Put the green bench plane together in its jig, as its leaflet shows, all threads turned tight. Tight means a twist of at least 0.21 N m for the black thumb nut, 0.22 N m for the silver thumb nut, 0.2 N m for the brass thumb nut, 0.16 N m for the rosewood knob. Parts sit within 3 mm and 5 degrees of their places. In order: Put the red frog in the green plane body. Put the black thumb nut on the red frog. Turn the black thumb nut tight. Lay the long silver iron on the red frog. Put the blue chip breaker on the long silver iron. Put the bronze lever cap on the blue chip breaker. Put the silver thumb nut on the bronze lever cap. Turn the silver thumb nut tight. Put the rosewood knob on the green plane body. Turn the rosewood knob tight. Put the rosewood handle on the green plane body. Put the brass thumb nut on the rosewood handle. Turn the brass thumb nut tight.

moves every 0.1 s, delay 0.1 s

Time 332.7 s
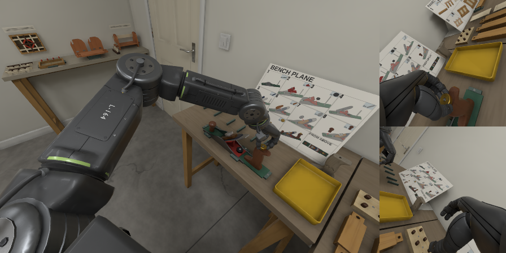C543 R632587267511591541524458587052t511507604i518572605m503572605r492531550l483532545e605578160 L565605337498600500400498498017t513475604i520445605m505445605r492466549l482466544e469544331

L499499500499551499500t501480493r500499498l500499499
L498499500499551499500
L498499500499551499500e535524491
L498499499499549499500
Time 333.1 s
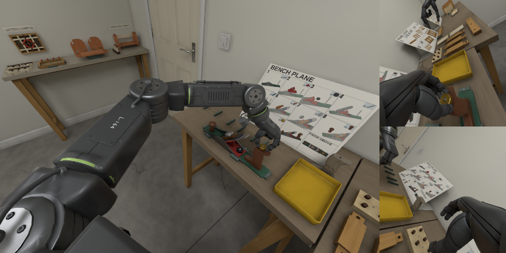C543 R632587267511591541524458587052t511507604i518572605m503572605r492531550l483532545e604578160 L565605337499600500416499554017t514475604i520445605m505445605r492465548l482465543e476557331

L499499499499535499500
hold
hold
Lt500481493r500499499
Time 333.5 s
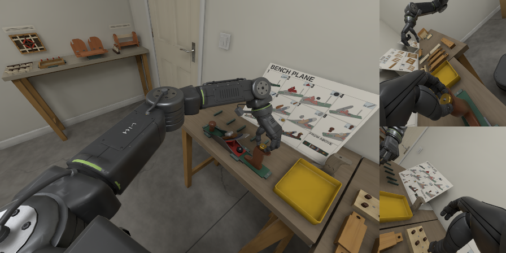C543 R632586267511591541524458588052t511507604i518572605m503572605r492531550l483532545e604578160 L565604337500600499436501577017t514475604i520445605m505445605r492465547l482465543e484559328

L498499499
hold
Lt500490497i499506498m500505498
Lt501500500i500499500m500501500r500501500
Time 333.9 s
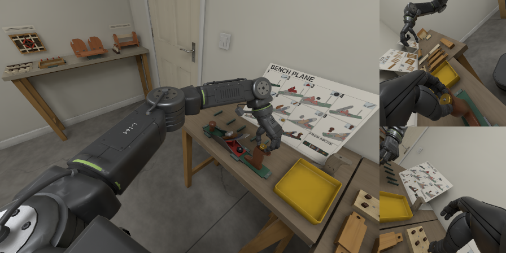C543 R632586267511591541524458587052t511507604i518572605m503572605r492531550l483532545e604578160 L565604337500600499436500577020t513476605i520444605m505445605r492465547l482465543e484559328

Lt500501500m500499500
Lt500501500i500498500m500498500
L498499499t500501500i500498500m500498500
Lt500502500i500497500m500497500
Lt500505500i500497500m500495500r500500503l500501502
Lm500497500r500501503l501502503
Lr500501506l501501504
